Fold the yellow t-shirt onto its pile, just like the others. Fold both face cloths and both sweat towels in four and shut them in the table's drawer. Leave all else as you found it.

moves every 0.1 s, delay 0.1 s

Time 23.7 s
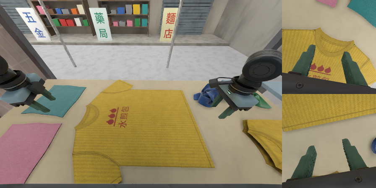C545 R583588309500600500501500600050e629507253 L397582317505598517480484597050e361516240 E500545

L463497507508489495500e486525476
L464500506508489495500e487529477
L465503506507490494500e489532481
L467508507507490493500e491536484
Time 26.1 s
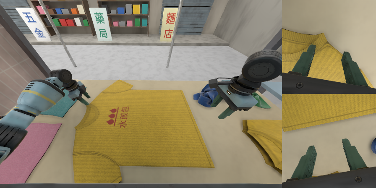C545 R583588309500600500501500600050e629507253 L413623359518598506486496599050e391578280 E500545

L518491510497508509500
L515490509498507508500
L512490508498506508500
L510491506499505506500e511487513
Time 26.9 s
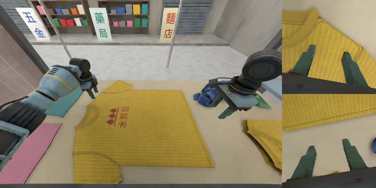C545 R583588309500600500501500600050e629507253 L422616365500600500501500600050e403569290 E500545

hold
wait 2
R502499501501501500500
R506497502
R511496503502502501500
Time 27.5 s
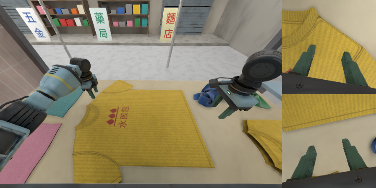C545 R583588309500600501501499600050e629508252 L423616365500600500501500600050e403569290 E500545

R515495505503504501500
R519493506504505501500
R523491506505505502500
R527491506505506502500e512509480
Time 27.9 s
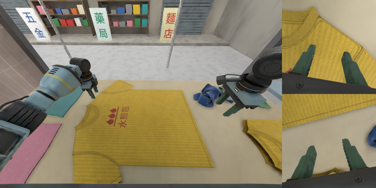C545 R589586311498600505506495600050e632510248 L422616365500600500501500600050e403569290 E500545

R530491506505507502500e512510479
R532491506506508503500e513515478
R534493504506508504500e514520476
R534496503506508505500e514525477
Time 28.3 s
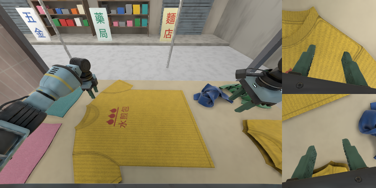C545 R602581314495599514517487598050e638515238 L423616365500600500501500600050e403569290 E500545

R534499502506508506500e513529478
R533503501505508506500
R531508502505507507500
R527513503504507507500
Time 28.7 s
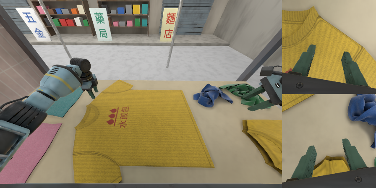C545 R618582315487596524531481593050e645534226 L423616365500600500501500600050e403569291 E500545

R523519504503506508500
R519524505502505508500e501543497 Le500500501
R514529507501504507500e498547502
R507534512500504507500e494550510
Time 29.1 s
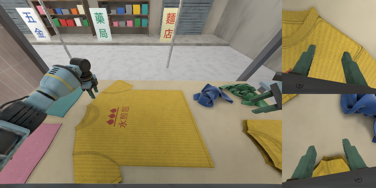C545 R627589316479593529540481590050e646546224 L423616365500600500501500600050e403569291 E500545

R501538514498502506500e491545516
R495538516497500504500e488539521
R488539518495499503500
R481536521495498502500
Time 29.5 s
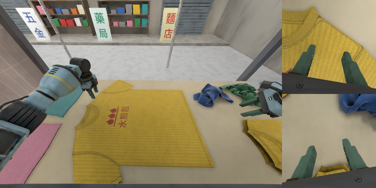C545 R627607323471592527544488589050e640570234 L422616365500600500501500600050e403569291 E500545

R475534523495496501500
R471529524494494499500
R467524525494492498500
R465518526495492497500e476509539
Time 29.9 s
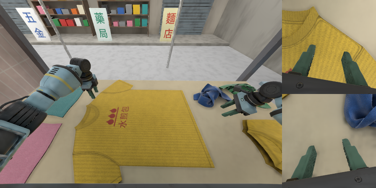C545 R615620334468594516537497593050e630580251 L422616365500600500501500600050e403569291 E500545

R464512525496491495500e476503537
R465506524497491494500e476500536
R466502524497491493500e474497535
R468498522497491492500e474495534
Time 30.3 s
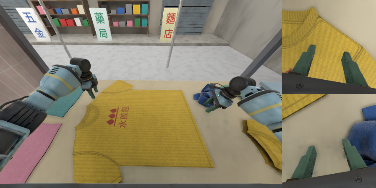C545 R600625345474596506524500597050e619581267 L422616365500600500501500600050e403569290 E500545

R471494521498491492500e475492530
R474492519499492492500e477490526
R477490517500493492500e479488524
R481490515500494492500
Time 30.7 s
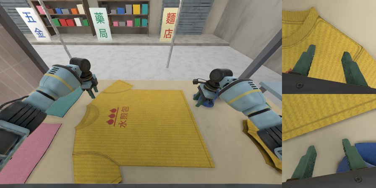C545 R588622353484599501512501599050e611577277 L423615365500600500501500600050e403569290 E500545

R484489513500495493500
R486489511500496494500
R489491509500497494500
R492493506500497495500
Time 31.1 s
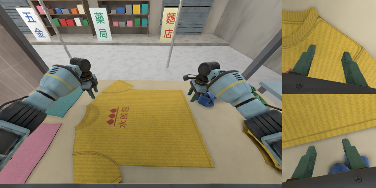C545 R581618359495600500504500600050e603573284 L423616365500600500501500600050e403569290 E500545

R495495504
R498497502500499499500
R499499501
hold
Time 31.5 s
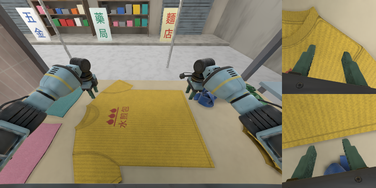C545 R579615361500600500501500600050e600571287 L423616365500600500501500600050e403569290 E500545

hold
R500506501501500500510 L499506501500500500510
R500513502 L499512503
R500521504 L499520504
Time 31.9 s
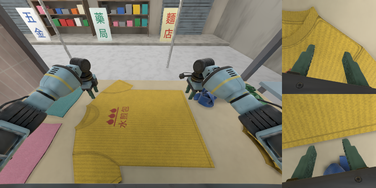C545 R578616361500600500501500600052e600571287 L422616365500600500501500600060e403569291 E500545

R499524506 L499524505
R499522504 L499522505
R499515503 L498515504
R500507502 L499508501
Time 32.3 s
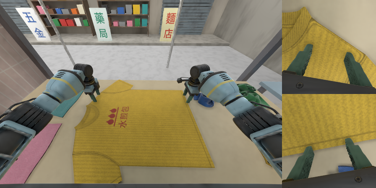C545 R578626363500600500501500600060e597574287 L422625367500600500501500600060e407572291 E500545

R501502501 L500503500
R500500500
hold
hold
R500501500 L500501500
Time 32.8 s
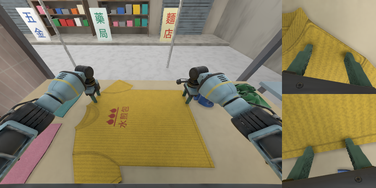C545 R578628363500600500501500600060e596575288 L422628367500600500501500600060e408572291 E500545

R500503500 L500502500
R500504500 L500504500
R500503500 L500504500
R500503500 L500503500
